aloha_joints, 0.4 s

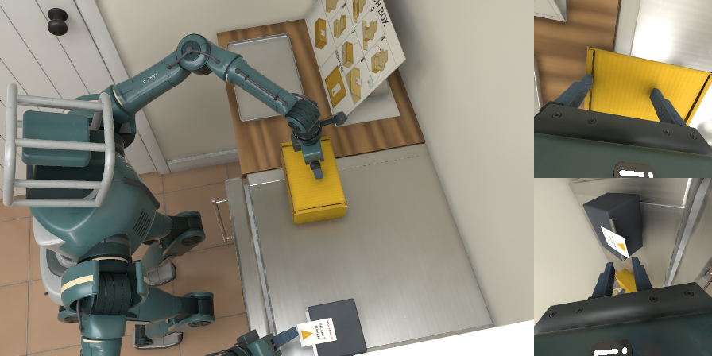R joints 142 112 -121 129 -90 58 -79, 415 -372 108, 77 34 -54, -57 0 -82, 30. L joints 115 12 -112 67 111 -79 46, 579 63 86, 19 1 -98, -6 -100 -2, 100. Torso joints 251. Base. Camera 373 -557 1262, 5 44 -89, 98 -18 -3
[2.013, 0.207, -1.959, 1.161, 1.933, -1.381, 0.810, 0.91, 2.474, 1.952, -2.106, 2.245, -1.566, 1.010, -1.378, 0.27, 0.251, 0.000, 0.000, 0.000]

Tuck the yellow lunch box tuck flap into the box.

[2.026, 0.245, -1.931, 1.190, 1.944, -1.380, 0.822, 0.91, 2.446, 1.925, -2.163, 2.207, -1.585, 0.930, -1.403, 0.27, 0.251, 0.000, 0.000, 0.000]
